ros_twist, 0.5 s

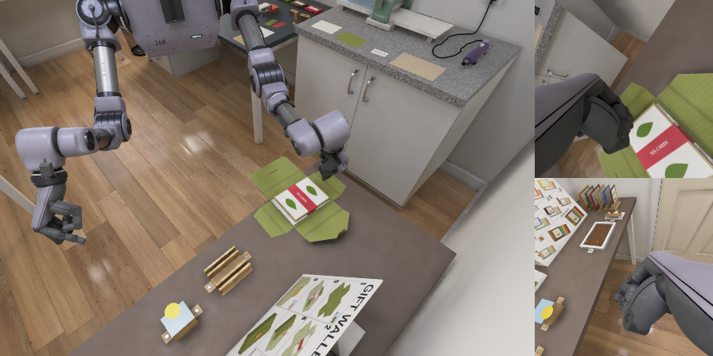R 684 -335 165, 46 48 -75, 40 -86 -31, 0, tips 21 44 81, 20 47 125, 5 43 74, -11 40 66, -27 38 60. L 636 305 84, -11 -38 -92, 23 -91 35, 0, tips 25 -46 84, 21 -52 126, 5 -43 80, -11 -40 69, -27 -37 64. Base. Camera 1113 -11 765, -60 18 -78, 31 95 -2

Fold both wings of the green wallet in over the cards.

right_twist: {linear: {x: 0.000, y: 0.000, z: 0.000}, angular: {x: 0.00, y: 0.00, z: 0.00}}
right_gripper: {position: 0.000}
right_thumb: {thumb_x: 0.000, thumb_y: 0.000, thumb_z: 0.000}
right_index: {index_x: 0.000, index_y: 0.000, index_z: 0.000}
right_middle: {middle_x: 0.000, middle_y: 0.000, middle_z: 0.000}
right_ring: {ring_x: 0.000, ring_y: 0.000, ring_z: 0.000}
right_little: {little_x: 0.000, little_y: 0.000, little_z: 0.000}
left_twist: {linear: {x: 0.000, y: 0.000, z: 0.000}, angular: {x: 0.00, y: 0.00, z: 0.00}}
left_gripper: {position: 0.000}
left_thumb: {thumb_x: -0.002, thumb_y: 0.002, thumb_z: -0.007}
left_index: {index_x: 0.000, index_y: 0.008, index_z: -0.003}
left_middle: {middle_x: 0.000, middle_y: 0.000, middle_z: -0.007}
left_ring: {ring_x: 0.001, ring_y: 0.000, ring_z: -0.003}
left_little: {little_x: 0.001, little_y: 0.000, little_z: -0.007}
cmd_vel: {linear: {x: 0.009, y: 0.003}, angular: {z: 0.112}}
